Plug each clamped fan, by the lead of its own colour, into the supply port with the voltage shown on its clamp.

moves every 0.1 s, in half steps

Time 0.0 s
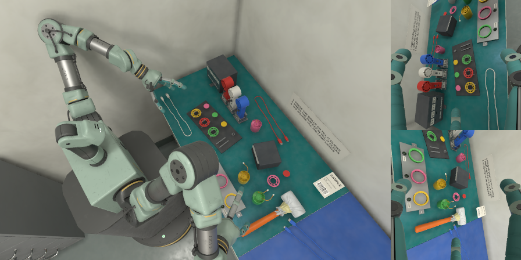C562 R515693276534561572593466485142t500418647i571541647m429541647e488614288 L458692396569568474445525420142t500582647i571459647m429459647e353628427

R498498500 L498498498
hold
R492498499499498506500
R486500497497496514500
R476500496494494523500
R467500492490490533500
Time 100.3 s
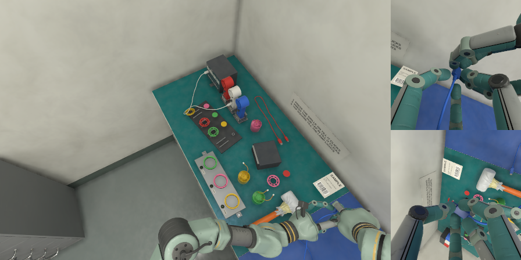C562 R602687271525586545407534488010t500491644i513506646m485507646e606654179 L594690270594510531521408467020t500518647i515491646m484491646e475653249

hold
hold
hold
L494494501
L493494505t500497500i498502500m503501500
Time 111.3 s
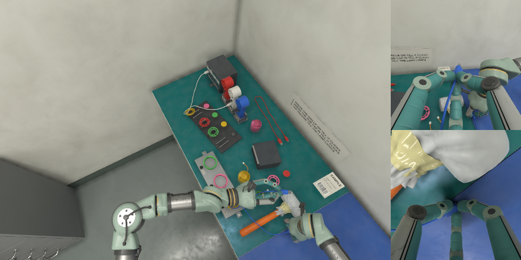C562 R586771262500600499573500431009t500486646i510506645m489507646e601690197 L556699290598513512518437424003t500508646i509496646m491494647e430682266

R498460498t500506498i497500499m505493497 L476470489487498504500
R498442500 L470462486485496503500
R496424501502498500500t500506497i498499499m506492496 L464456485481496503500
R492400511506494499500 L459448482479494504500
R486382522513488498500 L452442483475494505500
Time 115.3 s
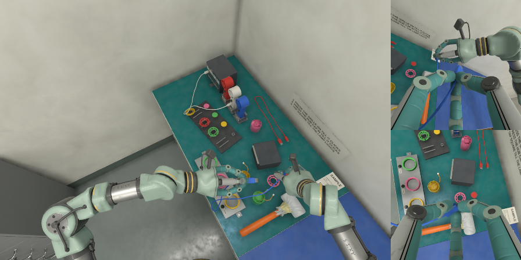C562 R564695306494585553596519481010t500486647i510506645m489507646e585658206 L521664293594532509533410472003t500508646i509496646m491494647e399648264

B528544483
B531548481
B534552480
B537556478
B539559477
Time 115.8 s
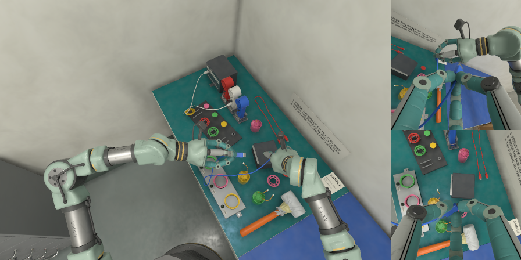C562 R558695325497585553595519474010t500486647i510506645m489507646e573658223 L514664315595532502531410470003t500508646i509496646m491494647e390648294

B540561476
L498498498 B541563475
B542564474
B542565474
B542564475
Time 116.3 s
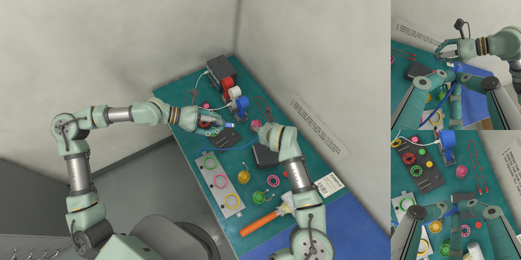C562 R552695350502585553592519466010t500486647i510506645m489507646e558657246 L508664344595532493528410467003t500508646i509496646m491494647e383647333

B541563475
B541562476
B539560476
B537557478
B534553479
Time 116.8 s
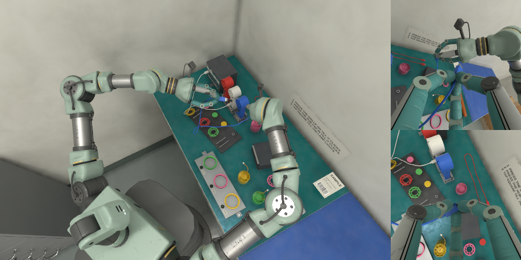C562 R549695374507585552589519458010t500486647i510506645m489507646e546657270 L504664372594532485525410465003t500508646i509496646m491494647e379647372

B532549481
B529544482
B526539484
B522534487
B518529489
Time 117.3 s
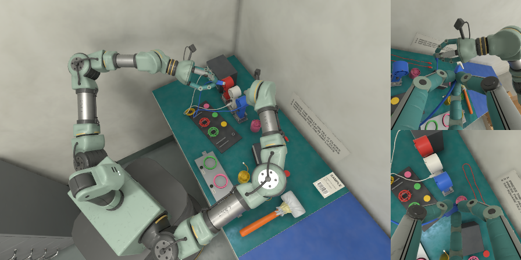C562 R548695390510585552586519453010t500486647i510506645m489507646e539657287 L503664391593532480523410464003t500508646i509496646m491494647e378647399

B514523491
B510516493
B506509497
hold
hold
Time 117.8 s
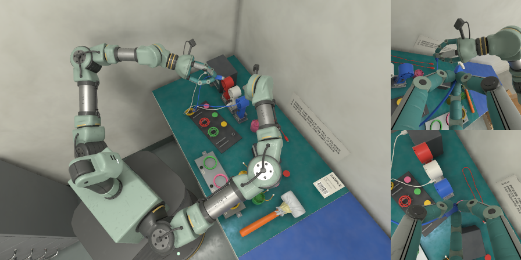C562 R548695394511585552586519452010t500486647i510506645m489507646e537657293 L503664396592532479522410463003t500508646i509496646m491494647e378647408

hold
hold
hold
hold
hold
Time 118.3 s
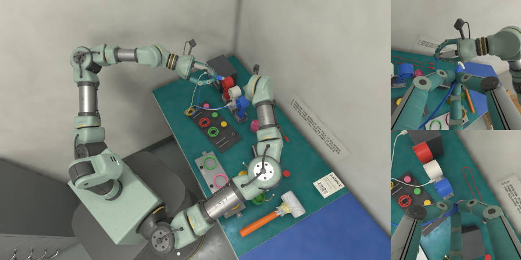C562 R548695394510585552586519452010t500486647i510506645m489507646e537657294 L503664396592532479522410463003t500508646i509496646m491494647e378647408

hold
hold
hold
R498498498 L489516514498494500500
L477536536494486499500
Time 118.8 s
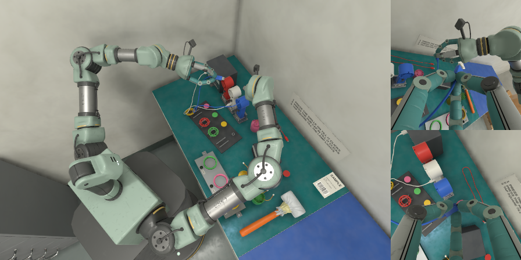C562 R548695394510585552586519452010t500486647i510506645m489507646e537657294 L503665397593532480523410464003t500508646i509496646m491494647e378647408

L460564562490478498500
L449580578489472496500
L440594592487466495500
L436602600485464495500
L436606604484462497500
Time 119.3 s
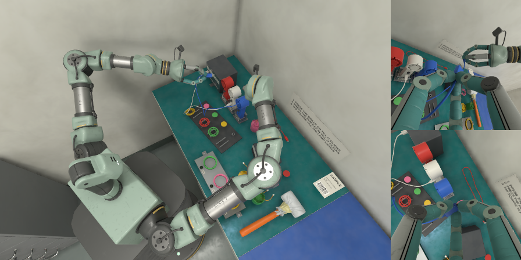C562 R548695394510585552586519452010t500486647i510506645m489507646e537657294 L492683415596528497526406478003t500508646i509496646m491494647e367652409

L436608604484462497500i492504495m509506494
L436608604484462497500
L436608604485462495500t500494497i491504495e475558516
L436608604485462495500m510506494e478570518
L438610604484462497500i491505495e478580518
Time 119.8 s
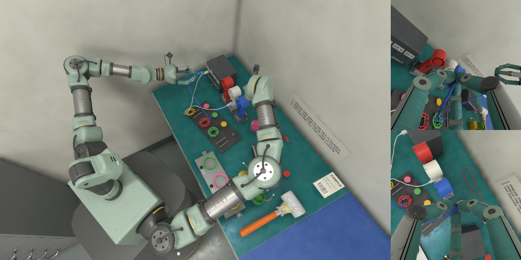C562 R548695394510585552586519452010t500486647i510506645m489507646e537658294 L479705437595526519527404496003t500508646i508496646m491495647e360661411

L438608604486462497500e483584517
L444610601486462497500e487588516
Rt499509496i499498499 L462614593488468498500
L485618579490474498500
L513618559494484499500
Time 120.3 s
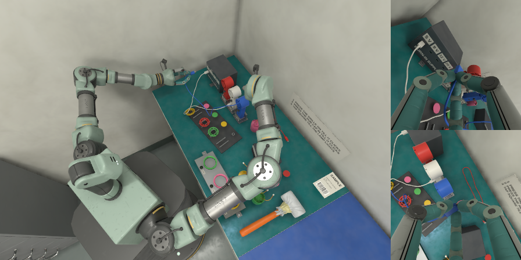C562 R548695394511585552586519452010t500486647i511506645m489507646e537657294 L471729458589527538524404511003t500508646i508496646m491495647e358679414

L533612541
L538592524t500493496i490505494m511506493
L534570515i489506494m512507493
L521540506
L510518500
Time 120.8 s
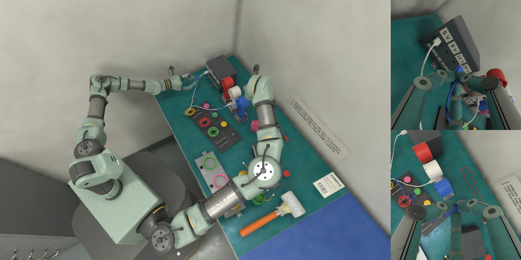C562 R548695394511585552586519452010t500486647i511506645m489507646e537657294 L477746463588527540524404512002t500507645i508496646m491495647e367695416

hold
hold
hold
hold
hold
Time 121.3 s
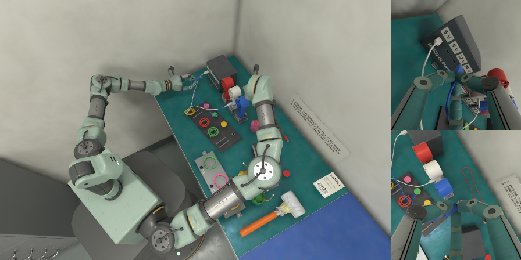C562 R548695394511585552586519452010t500486647i511506645m489507646e537657294 L477747463588527540524404512002t500508645i508496646m491495647e368696416

L501494496
L503492496
hold
hold
hold
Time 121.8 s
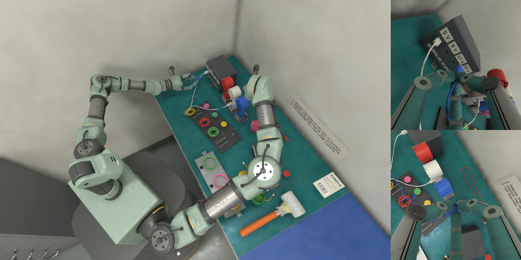C562 R548695394511585552586519452010t500486647i511506645m489507646e537657294 L477746463588527540524404512002t500508645i508496646m491495647e368695416

hold
hold
L513512509500498500500
L525528521498494502500
L538548534
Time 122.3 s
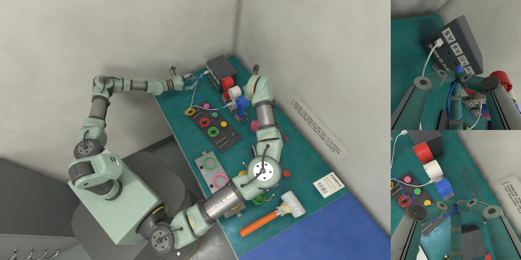C562 R548695394511585552586519452010t500486647i511506645m489507646e537657294 L480749466587527541524404513002t500508645i508496646m491495647e370697417

L542554538497492504500
Rt499509496i499499500 L540548534
L536536527500494502500
L531520518e545550490
L528510513e537546489
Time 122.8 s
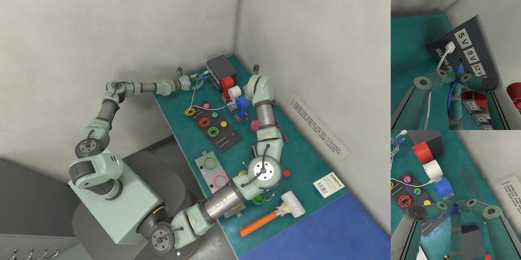C562 R548695394511585552586519452010t500486647i510506646m489507646e537657294 L487758473585529544525404515002t500508645i508496646m491495647e381707416

Le522534490
L510500502
hold
hold
hold
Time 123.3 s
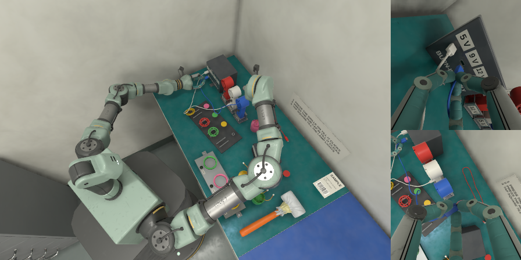C562 R548695394511585552586519452010t500486647i510506646m489507646e537657294 L489759474585529544525404515002t500508645i508496646m491495647e384712414

hold
hold
hold
L498492491
L498494489
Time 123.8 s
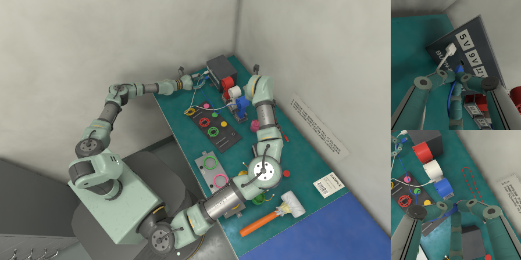C562 R548695394510585552586519452010t500486647i510506646m489507646e537657294 L489759474585529544525404515002t500508645i508496646m491495647e384712414

hold
L500494492
hold
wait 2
L501496496500500502500
L504496499
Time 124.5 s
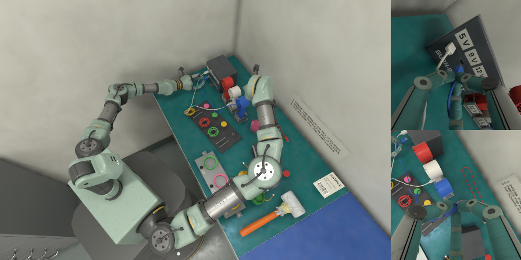C562 R548695394511585552586519452010t500486647i510506646m489507646e537657294 L489759474585529544525404515002t500508645i508496646m491495647e384711415

L508496500e517512497
L510496500500498502500e517516495
L511496498e515520495
L511494498e514522492
L509496498e514522492
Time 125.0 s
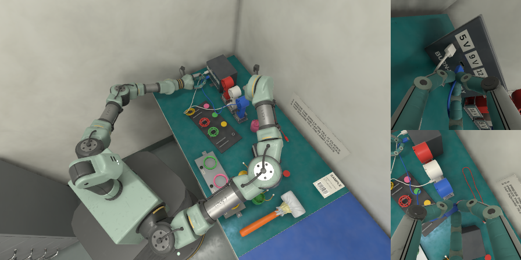C562 R548695394510585552586519452010t500486647i510506646m489507646e537657294 L491759475584530544526405516002t500508645i508496646m491495647e385713414

L508494500e516522493
L508494500e514522492
L510492500e516520493
L511494498e518518493
L511492498e519514495
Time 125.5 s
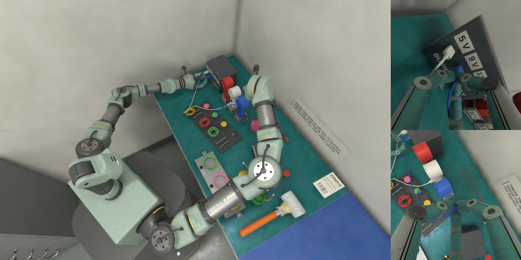C562 R548695394511585552586519452010t500486647i510506646m489507646e537657294 L493759475584531544526405516002t500507645i508496646m491495647e387716413

L511488498t500494497i491505494m511506494e521512498
L513488498t500493497i490506494m512507493e519510495
L517488497e521508496
L519486497
L521484498
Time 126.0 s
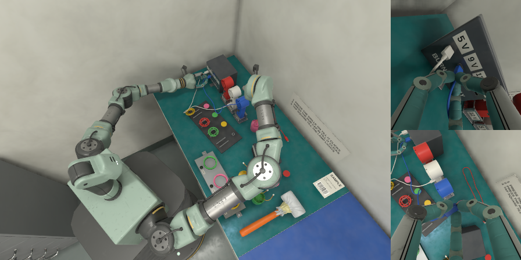C562 R547695394511585552586519452010t500486647i510506646m489507646e537658294 L494759476584531544527405516002t500506645i508495646m491494647e388716413

L523484498
L525482499
L527482499
Ri499500499 L529482499
L527484497
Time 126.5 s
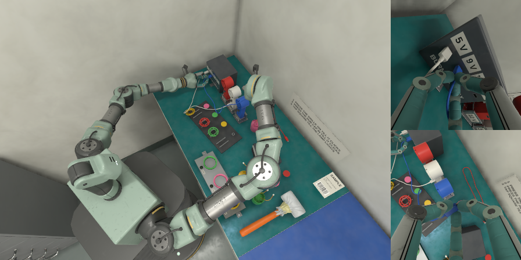C562 R547695394511585552586519452010t500486647i510506646m489507646e537658294 L495758476584532545527405516003t500506645i508494646m491493647e390715413

L529482497
L501496496500500500500
L501496494500502498500
hold
L503494493
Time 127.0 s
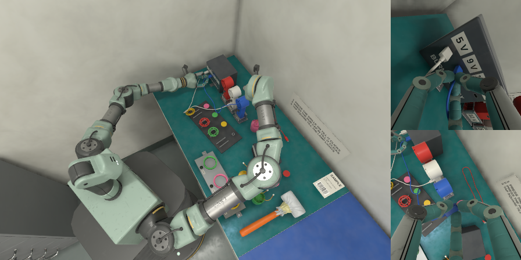C562 R548695394511585552586519452010t500486647i511506645m489507646e537658294 L495758476584532544527405516002t500506645i509494647m492493647e390715413

hold
hold
hold
L500492490502502498500
L496494489
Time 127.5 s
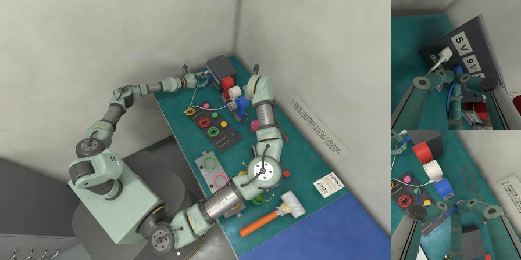C562 R548695394511585552586519452010t500486647i511506645m489507646e537658294 L495758476584531544527405516002t500506645i509494647m492493647e389716413

hold
hold
hold
hold
L499494494
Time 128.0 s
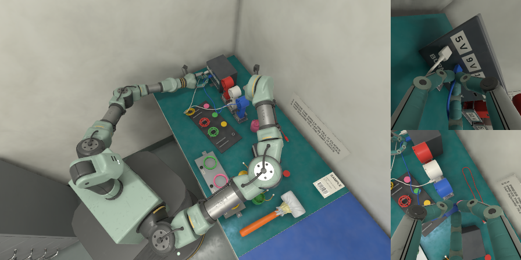C562 R548695394511585552586519452010t500486647i511506645m489507646e537657293 L495758476585531544527405515002t500507646i509495647m492494647e388716413

hold
hold
hold
L499496496
hold
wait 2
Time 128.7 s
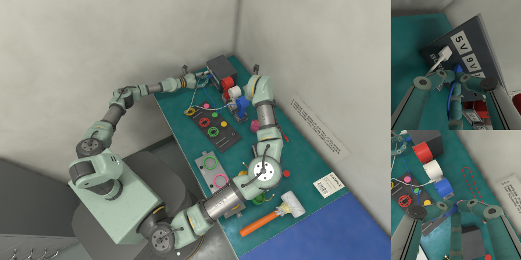C562 R548695394510585552586519452010t500486647i511506645m489507646e537657294 L494758476585531544527405515002t500507646i509495647m491494647e389717413

Li488507493
Lt500496497i491505494m509506494
Lt500503499i498501497m502502497
Lt500509500i505497499m495497499
Lt500510501i507495500m493496500
Lt500509501i508495501m492495501
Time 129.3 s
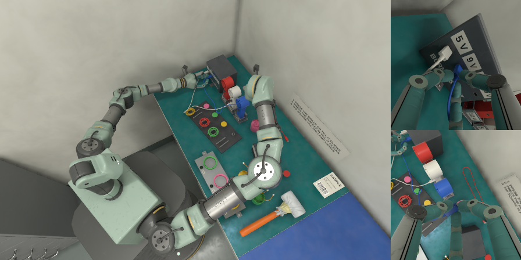C562 R548695394510585552586519452010t500486647i511506645m489507646e537657294 L494758476585531544527405515015t500516646i513493646m487492646e388717413

L499494496t500504501i506495501m496498501
Li504497501
hold
hold
Li501499501
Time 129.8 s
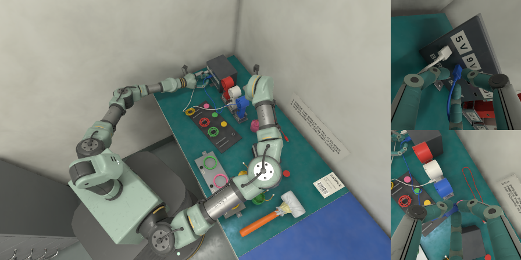C562 R548695394510585552586519452010t500486647i511506645m489507646e537657294 L494758476585531544527405515022t500519647i517490647m484491647e388717413

L497494495
L495494493i500499501
L493494495i499500500
L495494495
L491484494
L487470491i499500500
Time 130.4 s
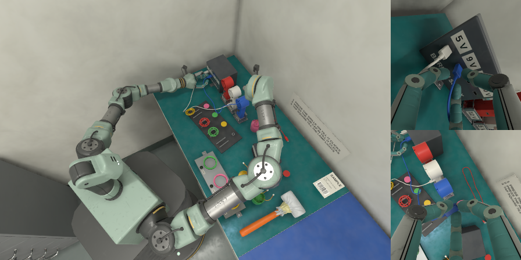C562 R548695394510585552586519452010t500486647i511506645m489507646e537657294 L494758475585531544527405515022t500519647i517490647m484491647e387716413

L480456486
L475450483i499501500
L458448476502500498500
L439448468503500496500
L419442456505502495500
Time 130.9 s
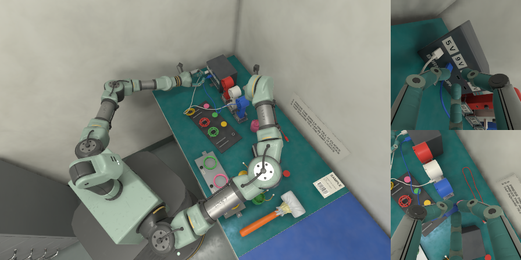C562 R548695394510585552586519452010t500486647i511506645m489507646e537657294 L487749472585529544526404514021t500519647i516491647m484491647e378705416

L407434444505502493500
L425422425511502494500
L459414407515502495500
L499408390519502497500
L525406381523500498500
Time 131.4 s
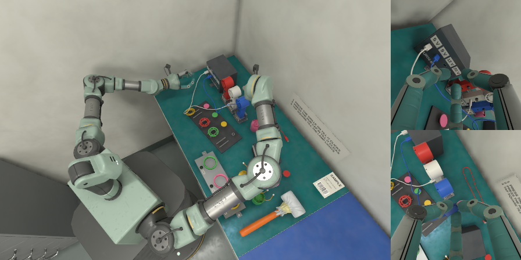C562 R547695394511585552586519452010t500486647i511506645m489507646e537658294 L475734457586522545522403507021t500519647i516491647m484491647e361692415

L538404377525498499500
L542402376525498499500
L544406376525498499500
L549412373523498498500e578446507
L556426368523498498500
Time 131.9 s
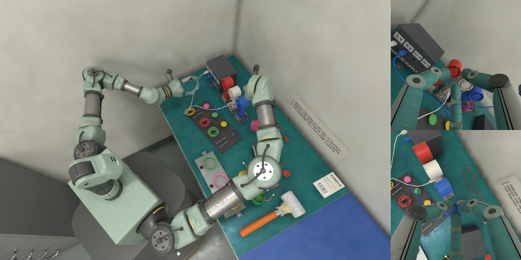C562 R548695394510585552586519452010t500486647i511506645m489507646e537658294 L483715433586514550521403490021t500519647i516491647m484491647e368681416

L564438366521498498500
L571450363518498499500e644464495
L573456361516498499500e658464483
L574456359516498499500e669460469
L574458359519498497500e674458454
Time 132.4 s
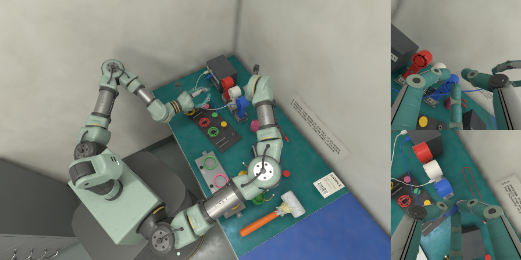C562 R548695394510585552586519452010t500486647i511506645m489507646e537658294 L497704405585506552521405477021t500519647i516491647m484491647e397672415

L571458361519498497500e673454435
L571458361519498497500e668452418
L576462380516498499500e647460414
L581468403515498499500e621478421
L586480453e576504451
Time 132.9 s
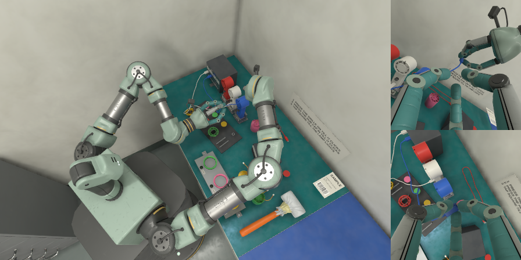C562 R548695394510585552586519452010t500486647i511506645m489507646e537657294 L513696380585499553520408466021t500519647i516491647m484491647e430663399

L589492501e540530481
L579502535
L563504543
L541504532
L519500516
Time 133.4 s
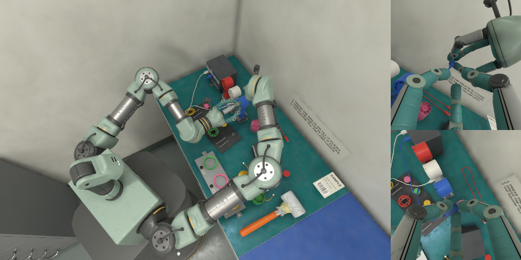C562 R548695394510585552586519452010t500486647i511506645m489507646e537658294 L529696383585497553520409464021t500519647i516491647m484491647e435669397

hold
L498496500
hold
hold
hold
hold
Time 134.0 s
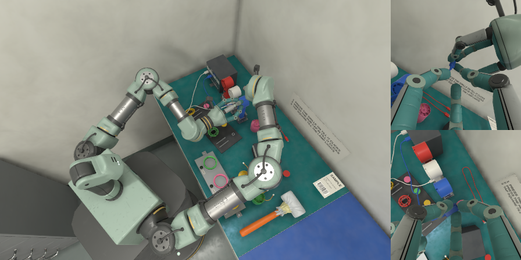C562 R548695394510585552586519452010t500486647i511506645m489507646e537657294 L530697384585498553520409464021t500519647i516491647m484491647e435670398

L496498501
L493500503
hold
hold
L496498501
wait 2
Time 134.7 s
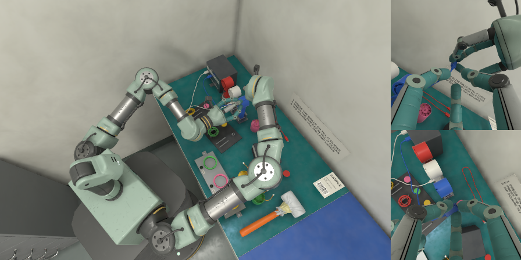C562 R548695394510585552586519452010t500486647i511506645m489507646e537658294 L530697384585497553520409464021t500519647i516491647m484491647e434670398

hold
L518500514497500504500e502508500
L536504527495500505500e502514502
L545504533493502507500
L541506530
L532504524495502503500
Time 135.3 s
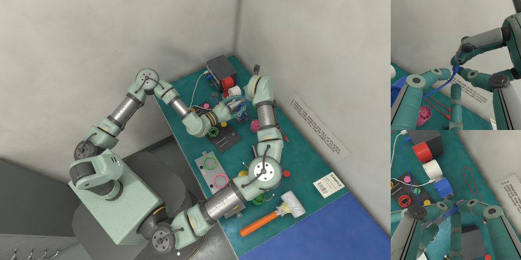C562 R548695394510585552586519452010t500486647i511506645m489507646e537658294 L536698389585502553522408467021t500519647i516491647m484491647e434672399

L525502519
L514500513
hold
hold
hold
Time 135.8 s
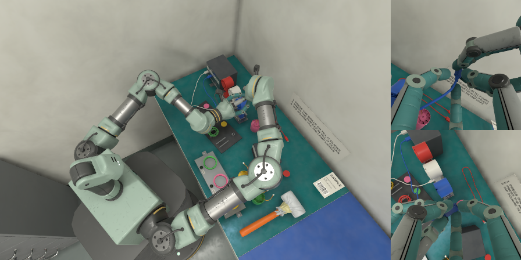C562 R548695394510585552586519452010t500486647i511506645m489507646e537657294 L540699392585503552523408468021t500519647i516491647m484491647e435674399

hold
L502496498
L507496497t500496500i497502500m503501500
Lt500496498i495503497m504502498
L502498498t500497500i498501500m502501500
Lt500498499i496502498m503502499
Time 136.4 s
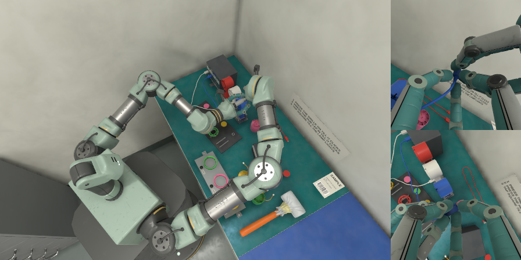C562 R548695394510585552586519452010t500486647i511506645m489507646e537658294 L541699392585503552523408468014t500515646i513493646m487492646e435675398

Lt500500501i501500501m500500501
Lt500498499i497502498m503502498
Lt500498501i499501501m501501501
Lt500496501i497502501m503502501
hold
Lt500495500i496502500m504502500
Lt500494500i499500500m505503500
